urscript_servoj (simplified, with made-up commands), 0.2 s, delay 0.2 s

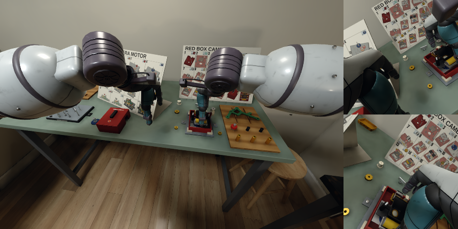R joints 130 41 -90 121 57 -85 82, 713 -48 82, 1 -1 -100, 100 -1 1, 68, tips 21 -2 153, 21 118 155, 9 54 93. L joints 112 57 -63 134 60 -85 67, 640 136 125, 3 -10 -99, -99 12 -4, 63, tips 21 -3 154, 21 -118 156, 8 -54 93. Torso joints 282. Base. Head 9 39. Camera 262 13 422, 77 12 -63, 15 -99 0
right: servoj([2.2679, 0.7089, -1.5676, 2.1075, 0.9900, -1.4874, 1.4256])
right: rq_move(110)
right: set_thumb([0.021, -0.002, 0.153])
right: set_index([0.021, 0.118, 0.155])
right: set_middle([0.009, 0.054, 0.093])
left: servoj([1.9568, 0.9953, -1.1065, 2.3365, 1.0526, -1.4896, 1.1712])
left: rq_move(120)
left: set_thumb([0.021, -0.003, 0.154])
left: set_index([0.021, -0.118, 0.156])
left: set_middle([0.008, -0.054, 0.093])
set_torso([0.282])
set_base([0.000, 0.000, 0.0000])
set_head([0.1494, 0.6812])

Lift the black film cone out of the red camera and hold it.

right: servoj([2.2453, 0.7097, -1.5955, 2.1114, 0.9494, -1.4648, 1.4450])
left: servoj([1.9532, 0.9923, -1.1091, 2.3383, 1.0462, -1.4897, 1.1754])
left: rq_move(163)
left: set_thumb([0.023, -0.018, 0.143])
left: set_index([0.022, -0.104, 0.153])
set_base([0.000, 0.000, -0.0001])
set_head([0.1482, 0.6811])
